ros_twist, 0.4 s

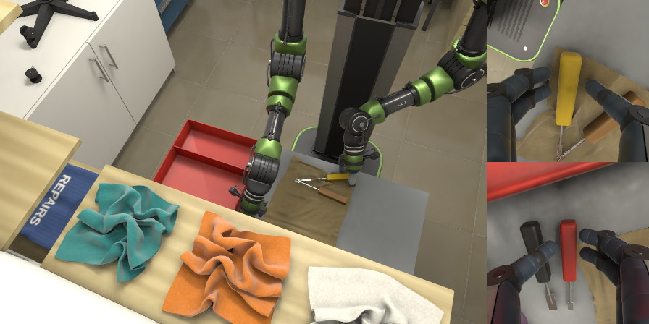R 588 -173 48, 1 0 -100, -99 17 -1, 24, tips 0 -20 145, 12 21 147, -12 21 146. L 325 65 26, 0 0 -100, 90 43 0, 36, tips 0 27 145, 12 -26 146, -12 -25 146. Base. Camera 951 33 1183, -42 -24 -88, -38 92 -8

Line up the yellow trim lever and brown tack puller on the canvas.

right_twist: {linear: {x: 0.019, y: 0.017, z: 0.007}, angular: {x: 0.00, y: 0.00, z: 0.00}}
right_gripper: {position: 0.078}
right_thumb: {thumb_x: 0.000, thumb_y: -0.067, thumb_z: 0.000}
right_index: {index_x: 0.000, index_y: 0.064, index_z: 0.000}
right_middle: {middle_x: 0.000, middle_y: 0.064, middle_z: 0.000}
left_twist: {linear: {x: 0.000, y: -0.001, z: -0.004}, angular: {x: 0.00, y: 0.00, z: 0.00}}
left_gripper: {position: 0.024}
left_thumb: {thumb_x: 0.000, thumb_y: -0.013, thumb_z: 0.000}
left_index: {index_x: 0.000, index_y: 0.012, index_z: 0.000}
left_middle: {middle_x: 0.000, middle_y: 0.013, middle_z: 0.000}
cmd_vel: {linear: {x: 0.000, y: 0.000}, angular: {z: 0.000}}
